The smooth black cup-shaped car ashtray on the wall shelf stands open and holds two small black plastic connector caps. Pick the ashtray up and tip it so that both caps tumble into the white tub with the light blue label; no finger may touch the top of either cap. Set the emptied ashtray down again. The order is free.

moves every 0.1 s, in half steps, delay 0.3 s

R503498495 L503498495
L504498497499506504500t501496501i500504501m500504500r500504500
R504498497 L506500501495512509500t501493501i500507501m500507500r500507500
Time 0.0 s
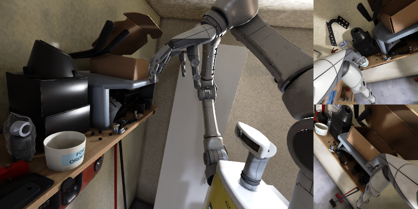C516 R522511450500600500400500498104t509490633i525612635m507613635r489613631e583534483 L514511357500600500600500502104t509510633i525388635m506387635r489387631e573521301

L509504505492522513500t502491500i500510500m500510500r500510500
L510506513489530518500t500499500i500503500m500501500r500505500
L510510525487536522500t500488501i500505501m500503500r500505500
L510516539485540524500t500499500i500501500r500501500e482510474
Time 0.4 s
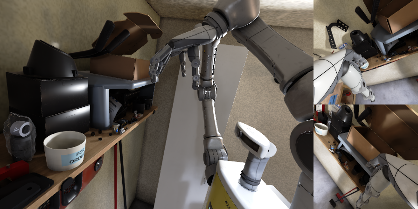C516 R522511450500600500400500498104t509490633i525612635m507613635r489613631e583534483 L514512358496600497600504495095t510504634i525394636m506393635r489392631e573521299

L510524551485540524500t500498499i500502499m500505500r500503500e463516479
L509528561485542524500t500501499i500500499e454518487
L508530570485542524500t500492500i500503500m500503500
L509534575485542524500t501474500i499513501m500509500
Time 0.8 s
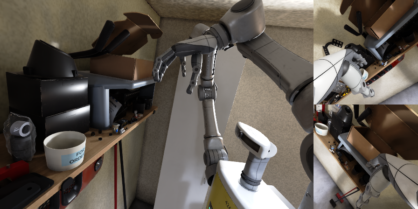C516 R522511450500600500400500498104t509490633i525612635m507613635r489613631e583534483 L515514365477597490592519467083t511498635i525399636m506397635r489398631e572522293

L512538581485542524500t500501500i500501500m500501500
L511542587485542524500m500498500
L509544590485542524500e469508521
L505546590485542522500e467508525
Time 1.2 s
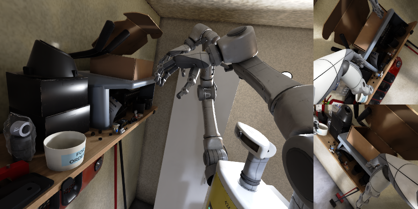C516 R522512450500600500400500498104t509490633i525612635m507613635r489613631e583534482 L515521381456589489573529438062t513484635i524407636m506404635r489400631e565525292

L501548589485542522500i500499500e460510530
L499550587485542524500e456516533
L497550585485542524500e455518535
L496548581485542524500
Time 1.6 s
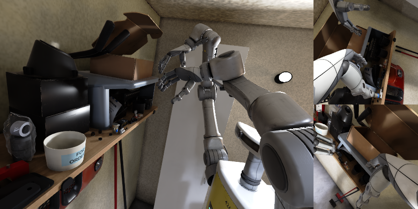C516 R522511450500600500400500498104t509490633i525612635m507613635r489613631e583534482 L515531401438578495544530415080t511497634i525401636m506400635r489400631e558527297

L493548576485542524500
L490548570485542524500
L485546563485542524500
L482544553485542524500
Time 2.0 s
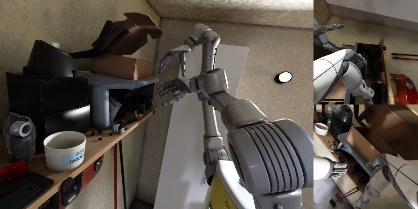C516 R522511450500600500400500498104t509490633i525612635m507613635r489613631e583534482 L513542423424564510506522403081t511497634i525400636m506400635r489400631e546532306

L480538539487540522500e455532513
L480532527489536520500e464528505
L482524515490528518500
L487516506494520513500
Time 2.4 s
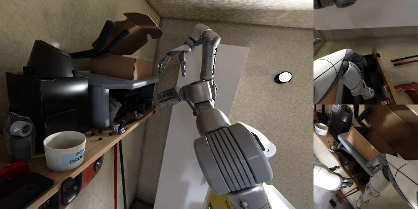C516 R522511450500600500400500498104t509490633i525612635m507613635r489613631e583534482 L510550435419553526476511404081t511497634i525400636m506400635r489400631e538537310

L494508501497512507500
L500502500498504502500
hold
L504498497
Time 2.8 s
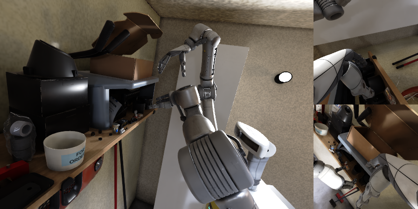C516 R522511450500600500400500498104t509490633i525612635m507613635r489613631e583534483 L506555439420545539457501410081t511497634i525400636m506400635r489400631e531542310

hold
hold
hold
L505498493
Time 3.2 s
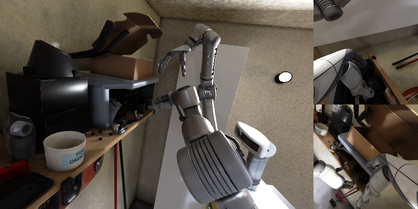C516 R522511450500600500400500498104t509490633i525612635m507613635r489613631e583534483 L506555439420545539456500410081t511497634i525400636m506400635r489400631e531542311

L505496493
hold
hold
hold
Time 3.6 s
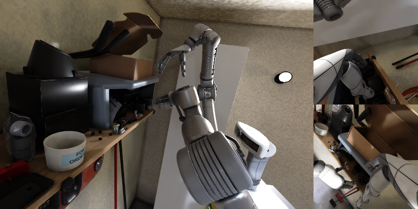C516 R522511450500600500400500498104t509490633i525612635m507613635r489613631e583534483 L506555439420545539457500410081t511497634i525400636m506400635r489400631e531542310

L492502501
L481504505
L467508511
L458512514500498502500
L452516517501496504500
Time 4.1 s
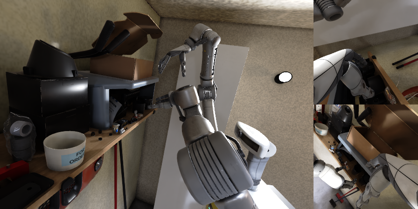C516 R522511450500600500400500498104t509490633i525612635m507613635r489613631e583534483 L505555439420545539457500410081t511497634i525400636m506400635r489400631e531542310

L452518517503496504500
L456516517503496504500
L461518512503498504500
L475514508
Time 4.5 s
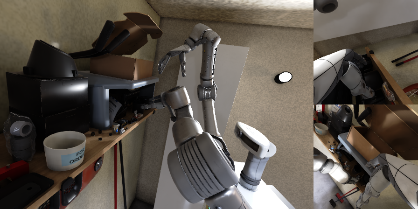C516 R522511450500600500400500498104t509490633i525612635m507613635r489613631e583534483 L496558443419545538458500409081t511497634i525400636m506400635r489400631e527546315

L484510504e494508511
hold
L502498498
hold
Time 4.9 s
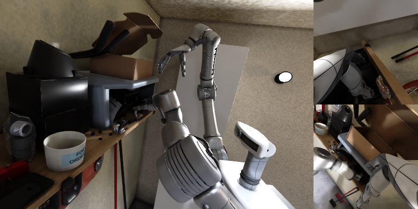C516 R522511450500600500400500498104t509490633i525612635m507613635r489613631e583534483 L487562446417543537459500409081t511497634i525400636m506400635r489400631e523551318

hold
hold
hold
Lr500499500
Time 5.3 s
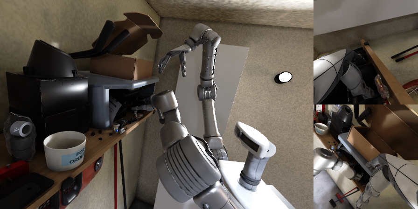C516 R522511450500600500400500498104t509490633i525612635m507613635r489613631e583534482 L485562447417542537459500409081t511497634i525400636m506400635r489400631e523550319

L504498499
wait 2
L504498497
hold
Lt500497500i500503500m500503500r500503500
Lt501496500i500504500m500505500r500505500
Lt501496500i500504500m500505500
Lt501496500i500504500m500505500r500505500
Lt501496500i500504500m500505500r500505500
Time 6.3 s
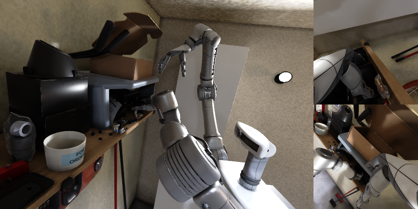C516 R522511450500600500400500498104t509490633i525612635m507613635r489613631e583534483 L485562447417542537459500409078t511496634i525402636m506402635r489402631e523550319

Lt501496500i500504500m500505500r500505500
Lt501496500i500504500m500505500r500505500
Lt501496500i500504500m500505500r500505500
Lt500501500i500505500m500499500r500505500
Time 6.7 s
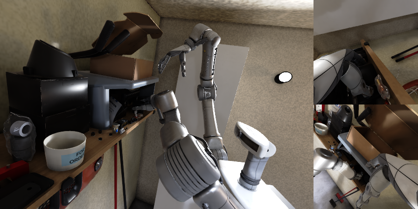C516 R522511450500600500400500498104t509490633i525612635m507613635r489613631e583534483 L485562447417542537459500409067t512491634i525407636m506408635r489408631e523550319

Li500505500m500499500r499500500
Lt500495500i500501500m500501500r499500500
Lt501486500i500503500m500504500r500501500
Lt502479498i500506499m500506499r500502500
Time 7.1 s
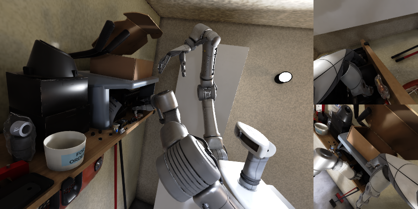C516 R522511450500600500400500498104t509490633i525612635m507613635r489613631e583534482 L485562447417542537459500409065t512492634i525411636m506410636r489413632e523550319

Lt501481498i499509499m500506499
L506492497t501481498i499510499m500507499r500503499
L509482495t501482498
L519474491t501482498
L532472485500502498500t501482498
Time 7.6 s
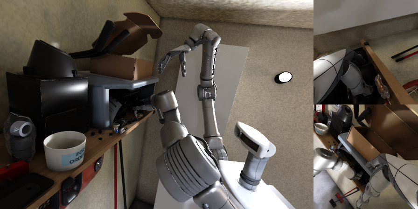C516 R522511450500600500400500498104t509490633i525612635m507613635r489613631e583534482 L485562447417542537459500409061t512488634i525411635m506411636r488412632e524550319

L542474482t501482498
L543480479498502498500t501482498
L538488482t501482498
L528492488t501482498
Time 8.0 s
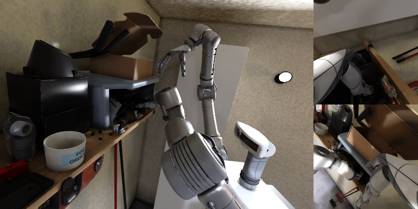C516 R522511450500600500400500498104t509490633i525612635m507613635r489613631e583534482 L490558446418543538458500409061t512488634i525411635m506411636r488412631e526548318

L519496491t501482498
Lt501482498
Lt501482498
Lt501482498
